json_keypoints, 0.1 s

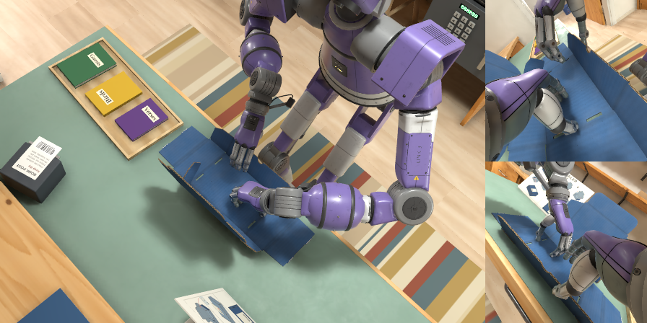R 324 -41 800, 27 13 -96, 86 41 30, 57, tips 15 8 124, 21 80 125, 4 80 125, -13 80 122. L 394 56 752, 0 0 -100, -5 100 0, 53, tips 16 -14 124, 20 -82 125, 3 -81 125, -13 -80 121. Base. Camera 961 435 2167, -40 -30 -87, -70 71 7
{"right": {"points": [292.0, -55.9, 914.3, 290.6, -56.3, 788.2, 357.3, -24.9, 811.0], "thumb": [15.3, 8.1, 124.3], "index": [21.4, 80.2, 125.1], "middle": [3.6, 80.4, 124.9], "ring": [-12.7, 80.5, 121.8]}, "left": {"points": [393.4, 56.9, 872.2, 392.1, 92.9, 752.1, 395.9, 19.9, 752.4], "thumb": [16.2, -13.7, 124.3], "index": [20.1, -82.2, 125.4], "middle": [3.5, -81.3, 125.2], "ring": [-12.6, -80.5, 121.5]}, "base": [0.0, 0.0, 0.000]}

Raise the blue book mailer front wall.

{"right": {"points": [327.1, -61.2, 917.8, 331.8, -58.1, 794.6, 380.4, -31.5, 810.5], "thumb": [14.3, 21.1, 123.3], "index": [21.4, 80.3, 125.1], "ring": [-12.8, 79.7, 121.8]}, "left": {"points": [391.8, 57.7, 859.2, 389.6, 93.8, 739.2, 393.0, 22.2, 739.1], "thumb": [12.2, -16.5, 124.3], "index": [21.1, -83.2, 125.4], "middle": [3.7, -83.0, 126.0], "ring": [-12.6, -80.7, 121.5]}}
